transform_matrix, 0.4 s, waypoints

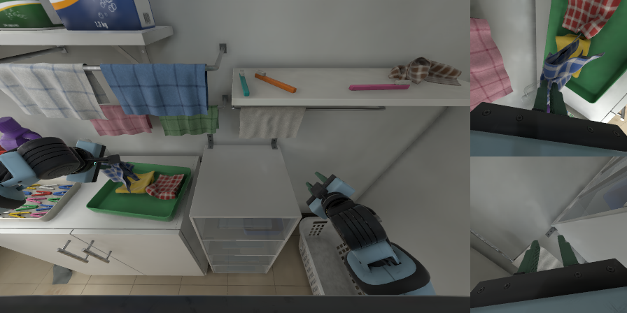R 477 -263 983, 91 -7 -41, -32 52 -79, 35. L 529 443 1008, 63 21 -74, -77 15 -62, 7. Base. Head 0 43. Camera 152 0 1397, 73 0 -68, 0 -100 0
right matrix: -0.270 -0.321 0.908 0.477 -0.849 0.525 -0.067 -0.263 -0.455 -0.789 -0.414 0.983; gripper: 0.035
left matrix: 0.018 -0.772 0.635 0.529 -0.965 0.154 0.214 0.443 -0.263 -0.616 -0.742 1.008; gripper: 0.007
base: 0.000 0.000 0.000
head: 0.001 0.752

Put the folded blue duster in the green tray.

left matrix: 0.084 -0.780 0.620 0.540 -0.963 0.096 0.252 0.465 -0.256 -0.618 -0.743 0.992
